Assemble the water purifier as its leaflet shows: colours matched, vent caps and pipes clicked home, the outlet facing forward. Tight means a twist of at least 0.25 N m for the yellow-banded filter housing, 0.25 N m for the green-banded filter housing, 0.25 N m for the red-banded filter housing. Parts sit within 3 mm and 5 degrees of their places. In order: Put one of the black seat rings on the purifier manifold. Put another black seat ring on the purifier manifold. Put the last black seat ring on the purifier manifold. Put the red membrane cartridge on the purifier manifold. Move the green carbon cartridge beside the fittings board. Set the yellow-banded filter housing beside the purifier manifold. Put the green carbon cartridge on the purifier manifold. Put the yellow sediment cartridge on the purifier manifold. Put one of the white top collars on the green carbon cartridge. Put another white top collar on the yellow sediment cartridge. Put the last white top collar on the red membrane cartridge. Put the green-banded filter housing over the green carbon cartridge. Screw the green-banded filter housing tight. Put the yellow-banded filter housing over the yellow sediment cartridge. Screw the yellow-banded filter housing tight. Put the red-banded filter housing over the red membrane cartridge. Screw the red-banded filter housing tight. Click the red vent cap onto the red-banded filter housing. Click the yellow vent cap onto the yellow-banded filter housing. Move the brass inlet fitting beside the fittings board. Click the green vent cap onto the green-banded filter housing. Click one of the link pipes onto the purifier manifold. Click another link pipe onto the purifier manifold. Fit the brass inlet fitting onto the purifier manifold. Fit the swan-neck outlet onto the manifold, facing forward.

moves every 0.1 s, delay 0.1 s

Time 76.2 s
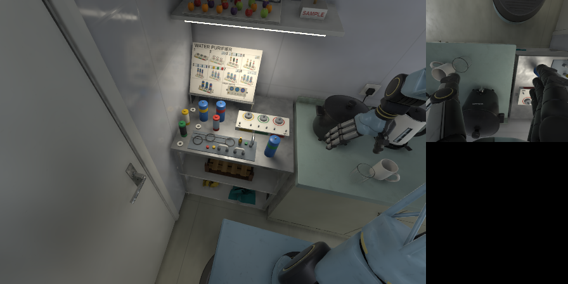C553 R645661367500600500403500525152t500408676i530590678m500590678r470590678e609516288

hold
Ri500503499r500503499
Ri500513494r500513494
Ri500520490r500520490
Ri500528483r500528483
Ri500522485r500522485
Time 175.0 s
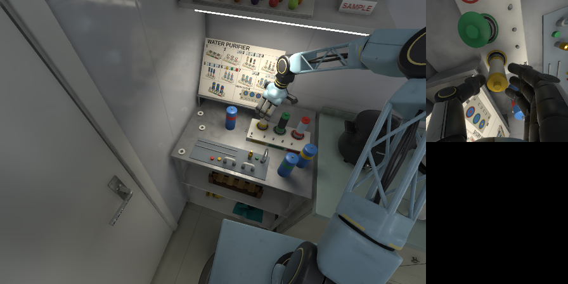C553 R571679433489599507435498424053t500462676i530532678m500538678r470532678e610549336

Ri500502500m500498500
R500494500
R500486500
R500481500
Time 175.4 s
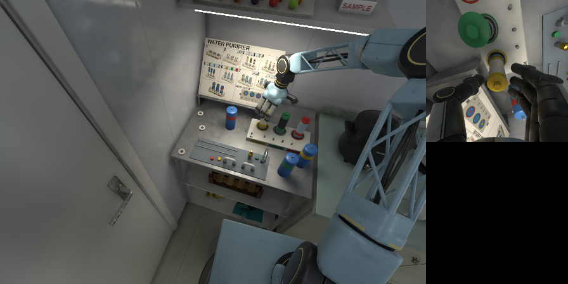C553 R571678433489599507435498424054t500460676i530537678m500538678r470537678e610549335

R500481500
R495484497500499500500
R489487492501497500500
R481488487502496499500
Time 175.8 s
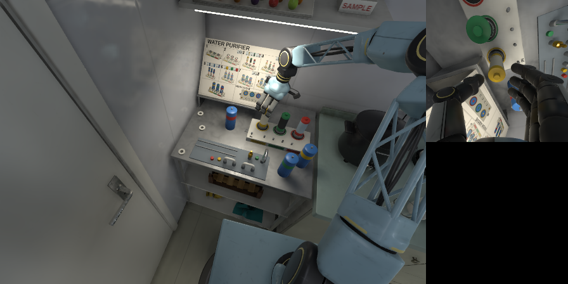C553 R570671432489599507435498424054t500460676i530537678m500538678r470537678e610545332

R475488483502495499500
R476495485501495500500
R482505488501496500500
R490512493500497500500
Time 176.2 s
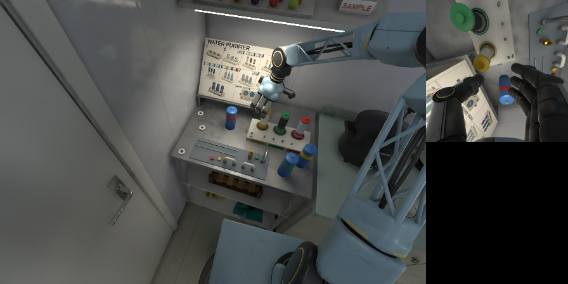C553 R561666426489599509441501419054t500460676i530537678m500538678r470537678e606539328

R495515497
R499512499
hold
hold
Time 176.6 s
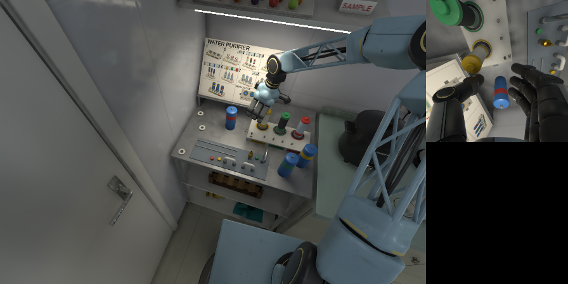C553 R558672424489599509443501418054t500460676i530537678m500538678r470537678e605540330

hold
hold
Rt500507502i500498502m500498502r500498502
Rt500528504i500493505m500493505r500492505
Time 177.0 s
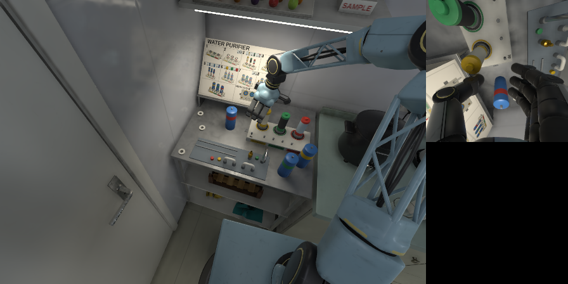C553 R558672424489599509443501418054t500460676i530537678m500538678r470537678e605540330

Rt500554499i500482509m500482509r500482510
Rt500573486i500477508m500476509r500479508
Rt500565478i500482505m500481505r500481505
Rm500489501r500489501
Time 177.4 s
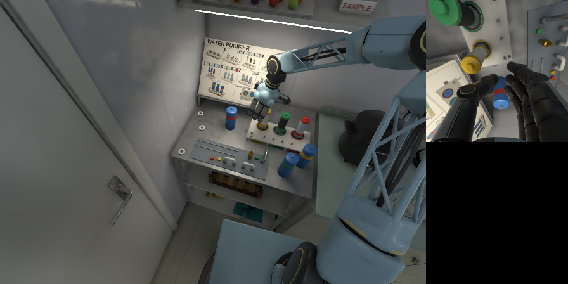C553 R558672424489599509443501418000t500503679i530525688m500526688r470525688e605540330

R500500500i500495500m500487499
Rt500516489i500497498m500486499r500496498
Rt500508492i500493487m500471487r500493487
Rt500488501i500494466m500471466r500494466
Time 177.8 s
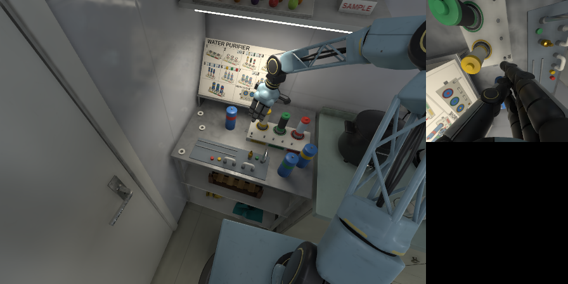C553 R558672424489599509443501418000t500523675i530514689m500539692r470514689e605540330

Rt500482499i500501451m500479446r500502451
Rt500477501i500509462m500479450r500509461
Rt500475506m500480462
Rt500488502m500492482r500506495
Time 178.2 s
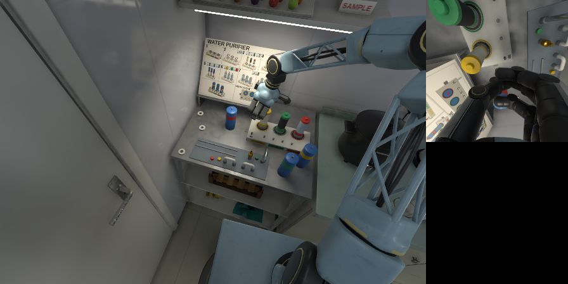C553 R558672424489599509443501418000t500511672i530508641m500527656r470507642e605540330

Rt500494501i500503496m500501496r500504496
Rt500498500i500502495m500500495r500502496
R495498504501498500500t500500499i500501496
R489495511502495499500t500500501m500498497
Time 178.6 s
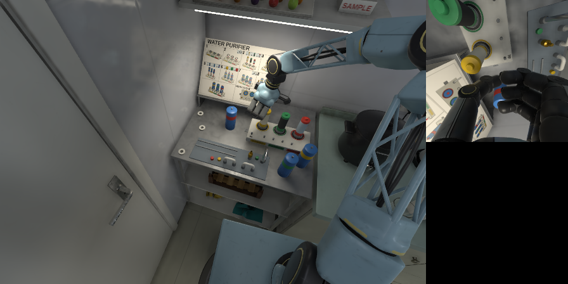C553 R558672424489599509443501418000t500499674i530514634m500517636r470514634e605540330

R481497520503492499500
R474500528503489499500m500499499
R470504533504487498500t500501501m500499499
R467506535505486498500e486523527
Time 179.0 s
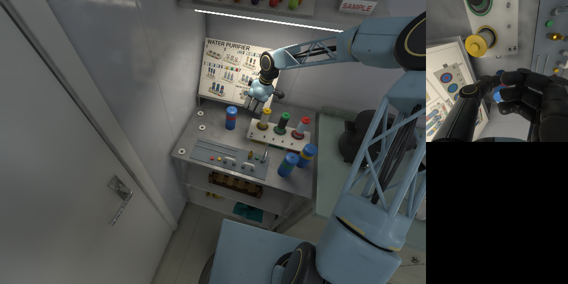C553 R550671432489599511453504412000t500499675i530514632m500516633r470514633e602544336

R464506534506486498500m500499499e484523526
R463507532506486498500
R460507529506486497500m500499500
R458507527506485497500
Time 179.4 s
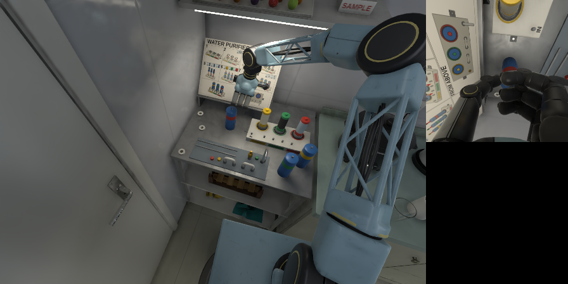C553 R535674447489598515473512404000t500499676i530514632m500515632r470514633e595555347

R456507523506485497500
R455507519506485497500
R453506515506486497500
R452506511505486497500
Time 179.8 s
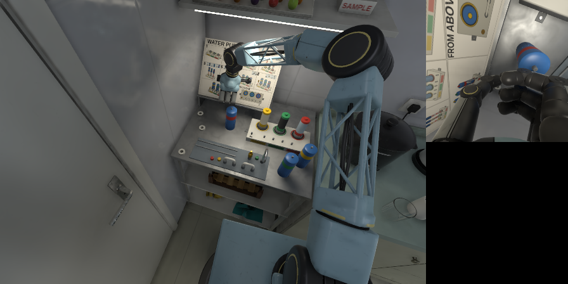C553 R516677457490597520496520402000t500500676i530514632m500514632r470514633e583563356

R452509508505486497500
R453514507506486497500
R457521506505488497500
R462529505504490497500e474523512
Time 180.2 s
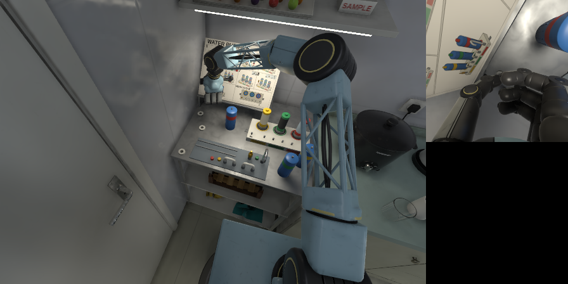C553 R495682462490596524518526405000t500500676i530514632m500514632r470514633e569570362

R472536504504492498500e479525512
R482539502503495499500e484523509
R491533500502497499500e490519507
R496524500e495513505
